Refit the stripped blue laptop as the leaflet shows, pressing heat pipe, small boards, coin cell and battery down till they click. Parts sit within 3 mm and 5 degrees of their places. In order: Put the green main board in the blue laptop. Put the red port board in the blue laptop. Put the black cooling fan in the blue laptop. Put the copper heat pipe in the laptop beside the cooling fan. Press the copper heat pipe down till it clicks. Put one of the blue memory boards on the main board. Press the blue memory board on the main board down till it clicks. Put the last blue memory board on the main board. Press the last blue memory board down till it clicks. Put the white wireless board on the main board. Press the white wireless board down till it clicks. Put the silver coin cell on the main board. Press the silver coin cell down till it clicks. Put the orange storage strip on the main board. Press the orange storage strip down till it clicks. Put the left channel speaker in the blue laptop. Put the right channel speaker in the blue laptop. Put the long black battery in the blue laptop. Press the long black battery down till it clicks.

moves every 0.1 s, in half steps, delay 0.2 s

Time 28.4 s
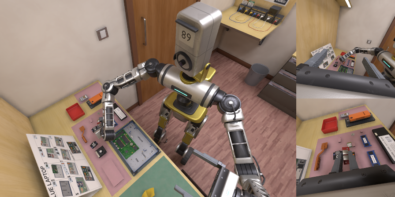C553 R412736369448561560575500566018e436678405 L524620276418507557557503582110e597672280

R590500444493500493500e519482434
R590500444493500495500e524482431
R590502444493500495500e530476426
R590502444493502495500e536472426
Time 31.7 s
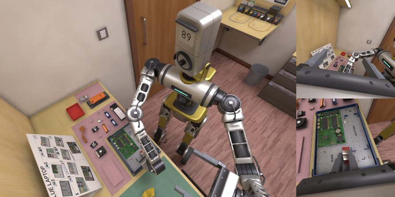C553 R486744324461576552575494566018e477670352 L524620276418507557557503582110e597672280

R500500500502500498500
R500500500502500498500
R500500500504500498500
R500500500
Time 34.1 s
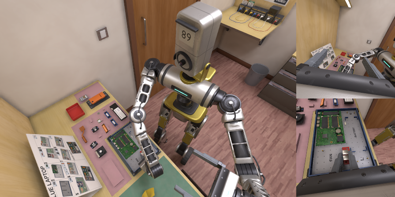C553 R486744324466573559572480566018e481672352 L524620276418507557557503582110e597672280

R500500500502500498500
R498500500502500498500
R498500500502500498500
R500500500504500498500
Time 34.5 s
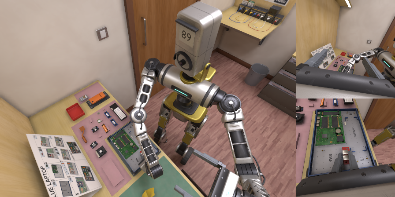C553 R486744324466573560572479566018e482672352 L524620276418507557557503582110e597672280

R502504500
R500506500
R500510500500498500500
R500514500
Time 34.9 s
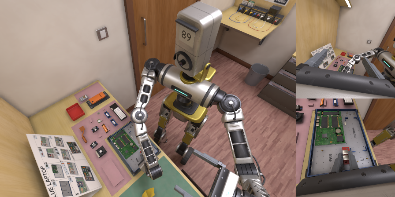C553 R486745324467572561572477566018e483673351 L524620276418507557557503582110e597672280

R500516500
R500516500
hold
R498508500
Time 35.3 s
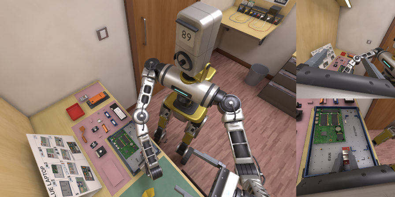C553 R486747324467572561571477566018e485675352 L525620276418507557557503582110e597672280

hold
hold
R500500500500500500500
hold
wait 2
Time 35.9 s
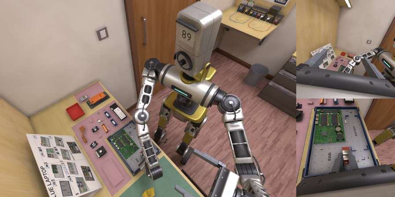C553 R486747324466571561572477566018e486675351 L525620276418507557557503582110e597672280

R498502500500500500510
R498506500500500498505
R496508498
hold
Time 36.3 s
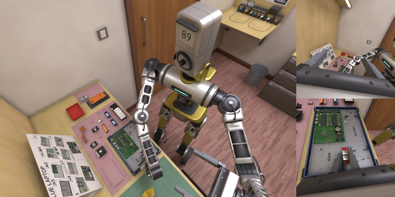C553 R487747324466571562571476566027e486675351 L525619276418507557557504582110e597672280

hold
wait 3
R498500500
R498480500
R490460501498496500540
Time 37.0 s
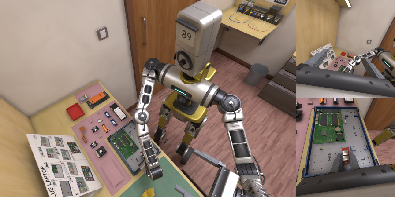C553 R486747324467571562571477566022e486676351 L525619276418507557557504582110e597672280

R472456503498486502540
R456466503496476502540
R444484504496468502510
R440496505494466503500
